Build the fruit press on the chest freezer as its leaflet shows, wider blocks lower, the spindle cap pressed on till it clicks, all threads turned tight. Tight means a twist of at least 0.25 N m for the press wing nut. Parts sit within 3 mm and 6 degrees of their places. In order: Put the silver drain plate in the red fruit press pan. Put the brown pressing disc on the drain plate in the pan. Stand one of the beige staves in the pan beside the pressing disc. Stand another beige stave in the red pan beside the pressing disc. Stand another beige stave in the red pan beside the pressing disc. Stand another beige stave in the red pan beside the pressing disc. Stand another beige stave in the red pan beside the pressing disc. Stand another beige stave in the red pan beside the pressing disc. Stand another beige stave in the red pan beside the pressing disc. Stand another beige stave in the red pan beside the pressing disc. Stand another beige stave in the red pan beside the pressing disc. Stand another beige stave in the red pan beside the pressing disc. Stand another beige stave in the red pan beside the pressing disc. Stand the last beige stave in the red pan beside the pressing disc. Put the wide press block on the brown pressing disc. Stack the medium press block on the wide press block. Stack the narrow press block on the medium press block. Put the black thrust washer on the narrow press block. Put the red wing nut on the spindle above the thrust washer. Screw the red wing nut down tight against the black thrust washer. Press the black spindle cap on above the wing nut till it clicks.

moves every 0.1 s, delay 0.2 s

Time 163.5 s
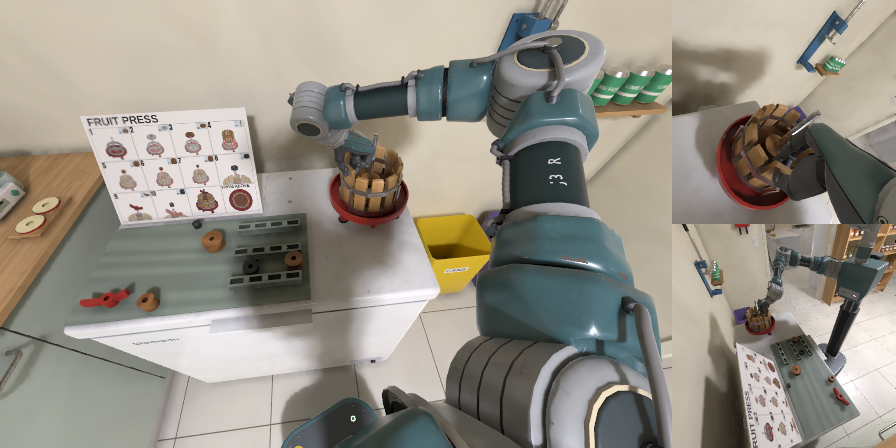C551 R507605378500600503583498556007t515534624i524556627m507556625r490540562l479538555e560535329

hold
R500499498
Rt502514496i498493498m499493497l500500499
R500500499t501505499i499498499m500498499l500500499
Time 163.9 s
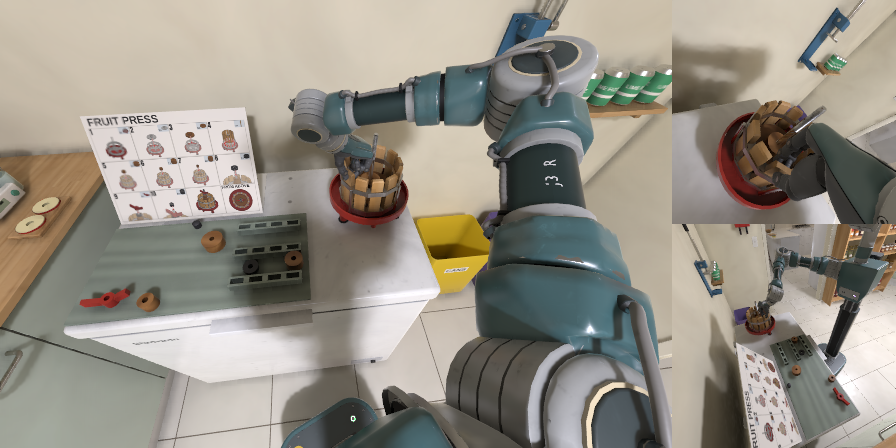C551 R507606378500600503583498556007t515534624i524556627m507556625r490540562l479538555e560536329

R499501499t500499500i500501500m500501500l500500501
Rt500499500i500501500l500500501
Rt500498500i500502500m500502500
Rt500498500i500502500m500502500l501500500
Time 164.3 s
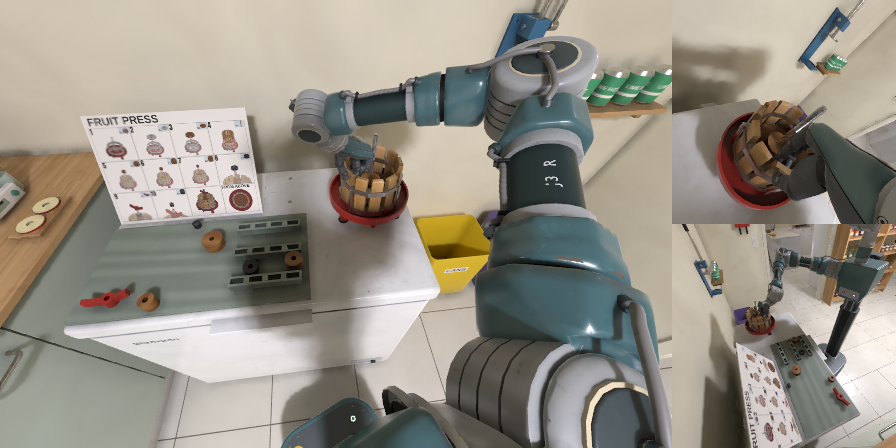C551 R507606378500600503583499556009t515533625i524557627m507558626r490540562l479538555e559536330

Rt500495499i500506499m500506499r500500501
Rt500491499i500512499m500510499r500500502l501500502
Rt500494500i500510499l500500503
Rt500498500i500506499r500500502
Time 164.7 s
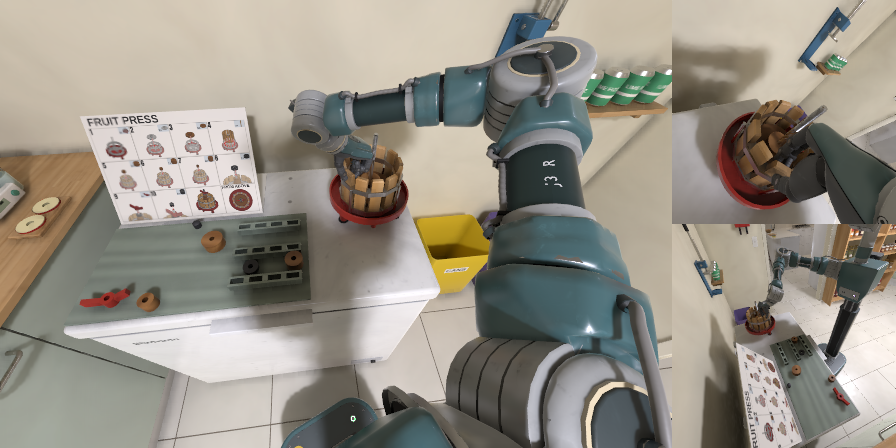C551 R507606378500600503583499556017t515529624i524561626m507562625r490540562l479538555e559536330

R501499499i500501500m499501501r500500502l500501502
Rt500501500r500500502
hold
R499499498l500500501
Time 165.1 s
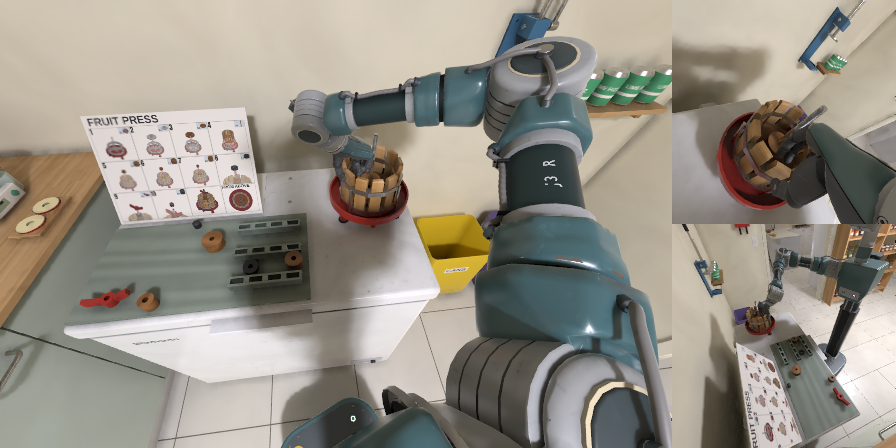C551 R507606378500600503583499556028t515525624i524569625m506569625r490540565l479539559e560536329

hold
R499492498t500495500i500505499m500506499
R499479499t500489500i500511499m500511499
R499463499t500484500i500516500m500516500e502484495
R499448498t500482500i500517500m500517500e502478493
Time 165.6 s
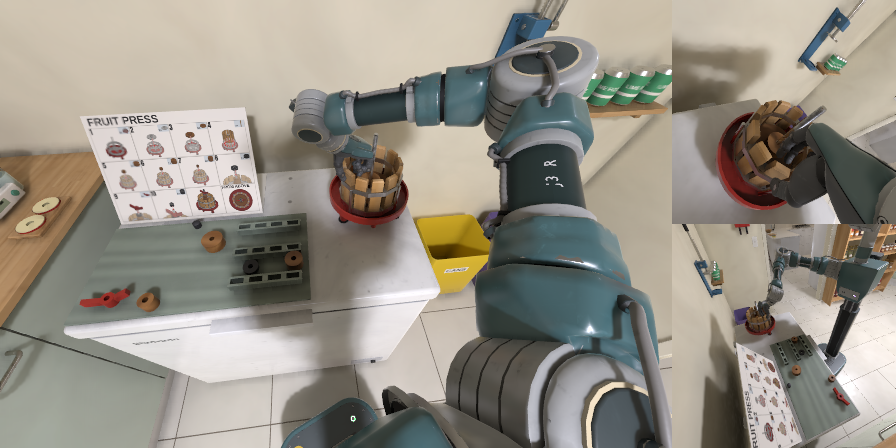C551 R507604378500600503583498556033t515523624i524571625m506571625r490540566l478539560e560534329

R495445497t500485500i500514500m500514500e499478493
R489453495i500508500e493482496
R475467491501495500500e486486499
R456479486502487501500e478488502
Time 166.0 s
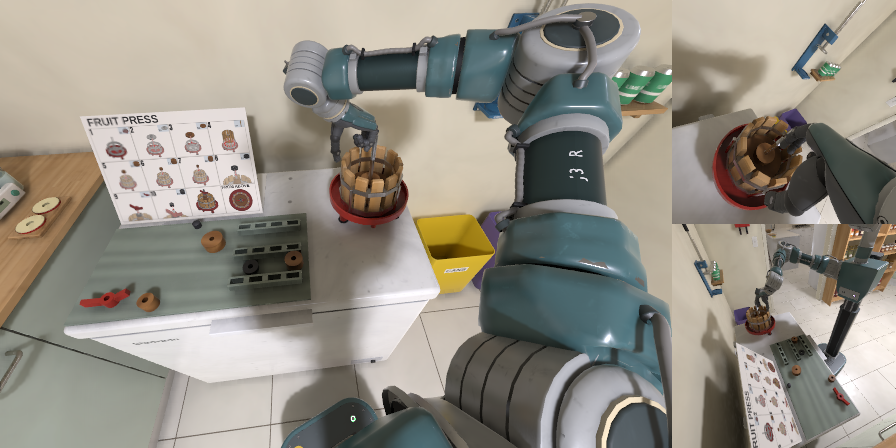C551 R506584378500600503582498557072t515503624i524591625m506591625r490540566l478539560e559525326

R442490482503480502500e475492503
R436500480503474503500e476497504
R436508479503469504500e480502505
R438513480502466506500e484505505
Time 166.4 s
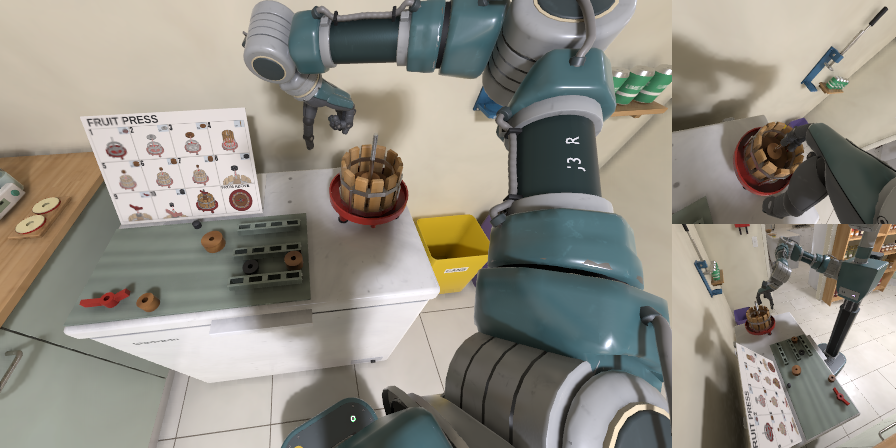C551 R486576372497600506568498573077t515501624i524593625m506592625r490540566l478539560e549521327

R440517481502464507500e487510506
R442521482501464507500e489515507
R443525482500464507500e489519508
R444528483500463507500e488524509
